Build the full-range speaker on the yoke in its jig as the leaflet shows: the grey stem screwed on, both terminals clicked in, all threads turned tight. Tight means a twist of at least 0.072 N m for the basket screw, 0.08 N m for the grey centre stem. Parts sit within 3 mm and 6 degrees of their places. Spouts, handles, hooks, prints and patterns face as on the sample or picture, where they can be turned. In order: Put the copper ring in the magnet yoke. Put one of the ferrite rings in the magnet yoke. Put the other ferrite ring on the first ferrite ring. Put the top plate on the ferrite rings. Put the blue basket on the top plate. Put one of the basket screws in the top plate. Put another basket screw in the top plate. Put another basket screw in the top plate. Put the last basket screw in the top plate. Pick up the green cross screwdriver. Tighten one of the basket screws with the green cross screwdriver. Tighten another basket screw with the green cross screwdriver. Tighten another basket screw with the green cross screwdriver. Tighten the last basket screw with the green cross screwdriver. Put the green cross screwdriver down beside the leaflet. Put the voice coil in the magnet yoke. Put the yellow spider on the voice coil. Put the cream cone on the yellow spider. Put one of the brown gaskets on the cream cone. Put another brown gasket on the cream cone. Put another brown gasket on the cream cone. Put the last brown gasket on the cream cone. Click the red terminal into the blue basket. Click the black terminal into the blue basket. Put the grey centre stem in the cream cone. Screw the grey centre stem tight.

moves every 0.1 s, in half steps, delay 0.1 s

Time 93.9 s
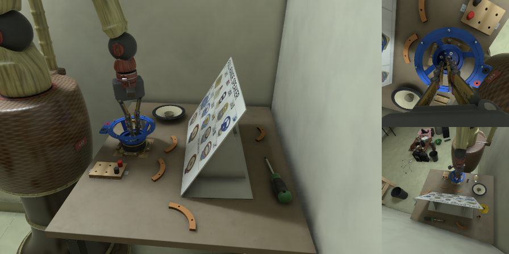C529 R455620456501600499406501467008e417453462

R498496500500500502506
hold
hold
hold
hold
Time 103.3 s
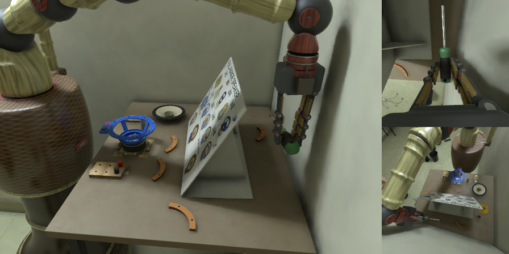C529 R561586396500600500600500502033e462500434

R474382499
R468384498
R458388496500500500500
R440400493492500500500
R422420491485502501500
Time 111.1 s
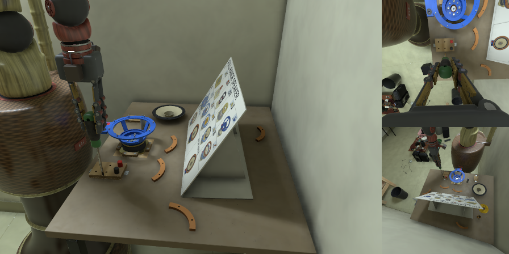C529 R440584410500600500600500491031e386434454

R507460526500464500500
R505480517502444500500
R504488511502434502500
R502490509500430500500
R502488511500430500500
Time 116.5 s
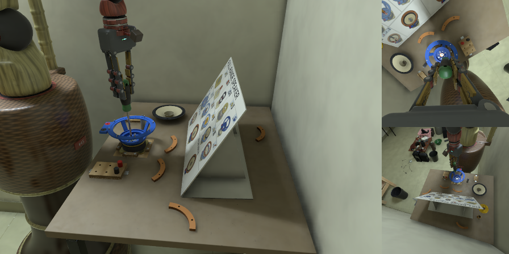C529 R453581447500600500441500419031e386433466

R498508500
R498510500
R498506500
hold
hold
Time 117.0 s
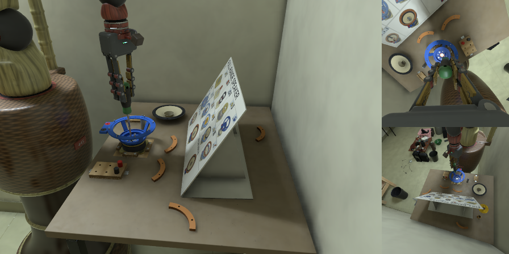C529 R453582447499600499441499419031e388433465

R498502498500550498500
R496502497502600498500
R496502497502626498500
R496502497502628498500
R498502500502628500500
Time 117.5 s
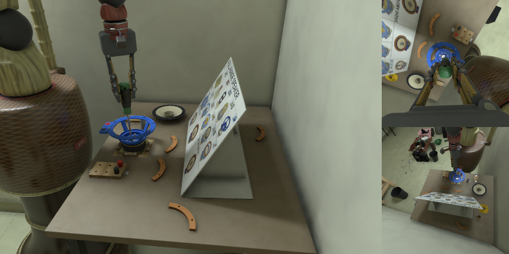C529 R453583446500600500402500483031e388434465

R498502500502620498500
R498502500502580498500
hold
hold
hold
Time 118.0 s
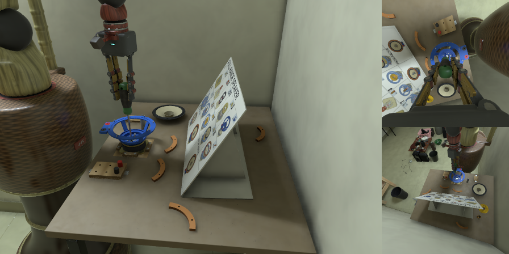C529 R453583446499600500408499539031e388434465

R496502499500550498500
R494502497502600498500
R494502497502628498500
R494502499502628498500
R494502499500628498500
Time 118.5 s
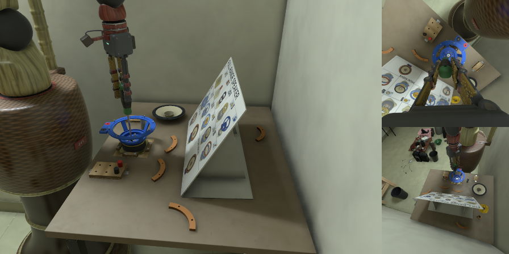C529 R453583446500600501461499592031e387434465

R496502499500628498500
R496502499502630498500
R496502499502630498500
R496502499502630498500
R498502502500630498500
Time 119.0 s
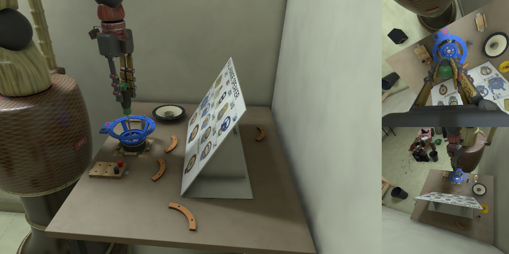C529 R452583447501600501566499575031e386434465

R498502502500628500500
R498502500500628500500
R498502500502628498500
R498502500500630498500
R498502500500630498500
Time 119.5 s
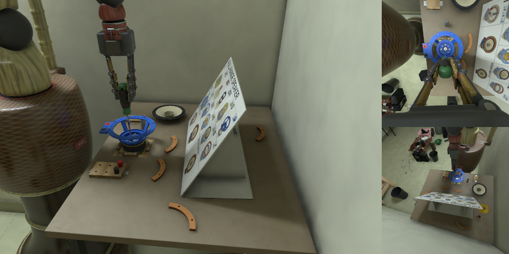C529 R453583447501600500596499473031e387434466

R498500500500622498500
R498492498500578498500
R498486498500524500500
R496486499500456500500
R494492499498406500500
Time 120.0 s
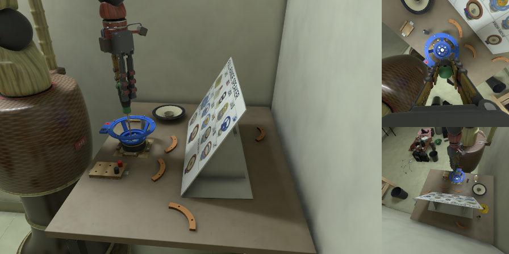C529 R453581447501600499575499434031e385434466

R494496499498378500500
R496496497498374500500
R496496497500372500500e507498495
R496498497500372500500
R497498495498372500500
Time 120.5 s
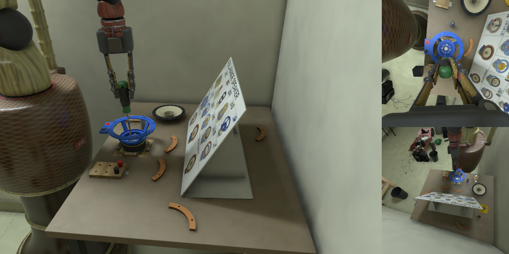C529 R452581447502600500593498536031e385433466

R497498495498372500500
R496496497498372500500
R496496497498372500500
R498498498498372500500
R501498496498372500500
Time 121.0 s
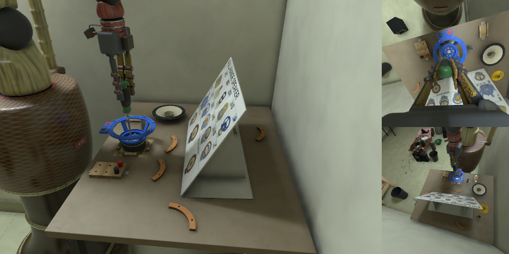C529 R452581446501600501508499600031e385433466

R500498498498372500500
R500496498498372500500
R498496498498372500500
R498496498498372500500
R498496500498372500500
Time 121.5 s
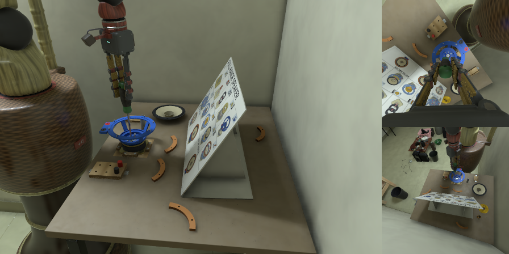C529 R453582446500600501414500551031e386434465

R500496500498372500500
R500498502498370500500
R500498502498370500500
R498498502498372500500
R498500500500382500500
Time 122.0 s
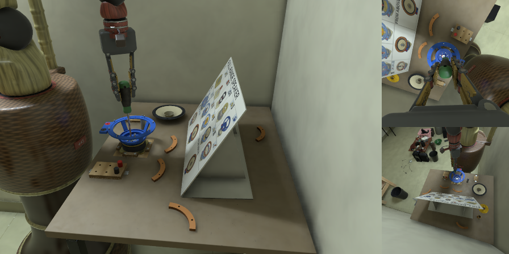C529 R453582447500600499417500444031e386434466

R496504499500422500500
R498506500500468500500
hold
R498500498500500500500
hold
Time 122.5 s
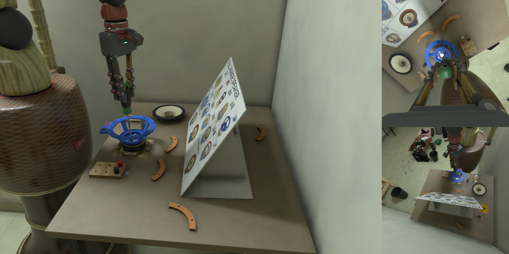C529 R453583447500600500441499419031e387434465

hold
hold
R496502499500550498500
R496502497500600498500
R496502497500628500500
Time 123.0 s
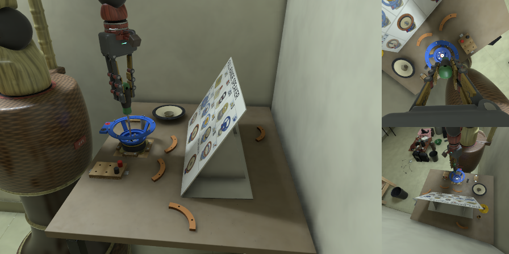C529 R453583447500600500419500442031e387435465

R496500497502630500500
R496500497502630500500
R496500497502630498500
R496500497502630498500
R496500497502630498500
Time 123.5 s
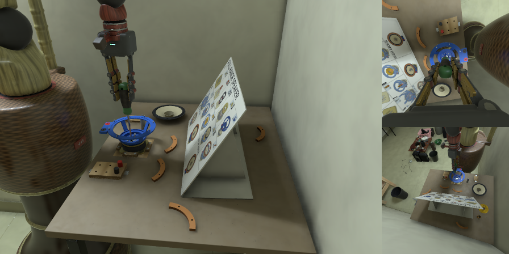C529 R453583446500600501412500548031e387435465

R496500499502630498500
R496500499502630498500
R496500499502630498500
R496500499502630498500
R496500499502630498500
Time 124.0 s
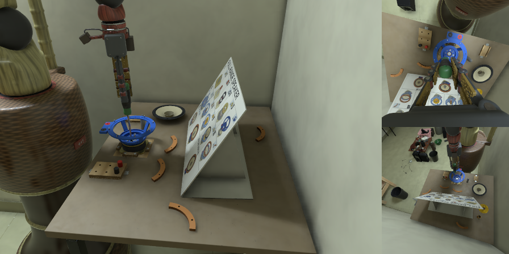C529 R452583446501600501505499600031e386435465

R496500499502630498500
R496500501502630498500
R498500502500630500500
R498500502500630500500
R498500500502630498500
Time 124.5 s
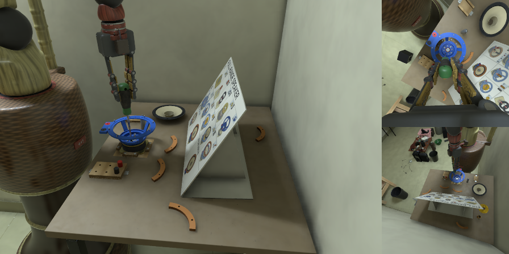C529 R452583447501600500592499539031e386435466

R498500500502630498500
R498500500502630498500
R500500500500630500500
R500500500500622500500
R498492500500580498500
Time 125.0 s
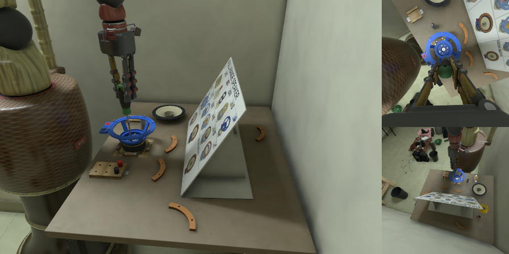C529 R453583447500600499576499435031e386435466

R496486499500526498500
R494486497500458498500
R496490497498406500500
R496496497498378500500
R496498499498372502500
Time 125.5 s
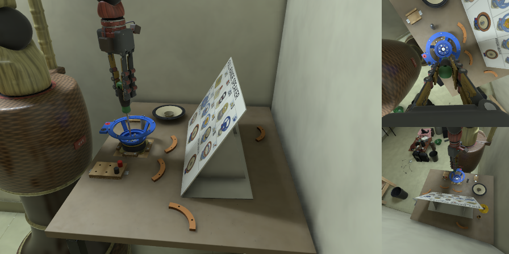C529 R452581447502600499595498469031e384434466

R496498497498372502500
R496496497498372500500
R497496495500372500500
R497498495498372500500
R499498496498372500500
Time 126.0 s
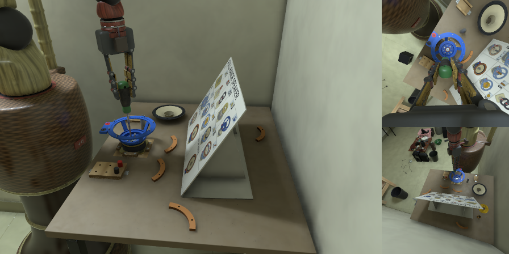C529 R452581447502600500569499572031e384435466

R498498498498372500500
R498496498498372502500
R496498497498372502500
R498498498498370500500
R498498498498370500500
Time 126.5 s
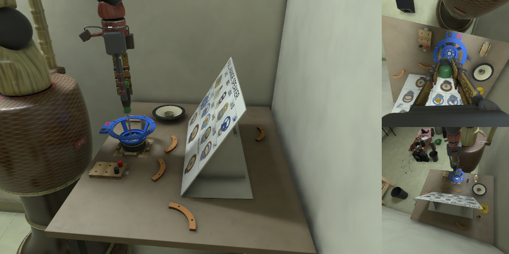C529 R453582446501600501464499593031e384435466

R500496498498372500500
R500496500498372500500
R500496500498372500500
R500496500498372500500
R500496500500372500500
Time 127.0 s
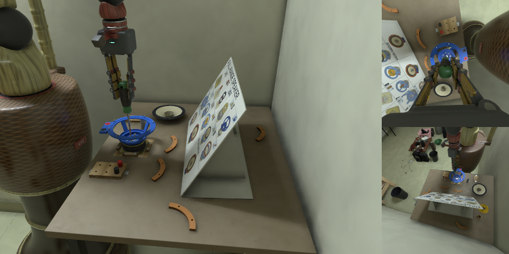C529 R453582446500600500400500508031e385435466

R498498500500372500500
R498500502498372500500
R498500502498380500500
R498502502498422500500
R496506499500468500500
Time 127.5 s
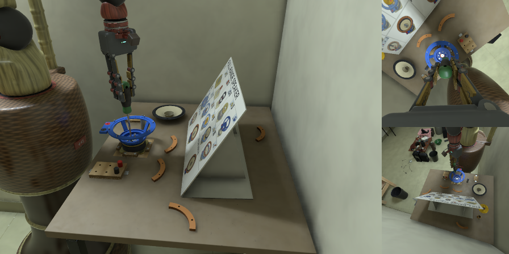C529 R453582447500600499439499421031e385435466

hold
hold
R498498498500500500500
hold
hold
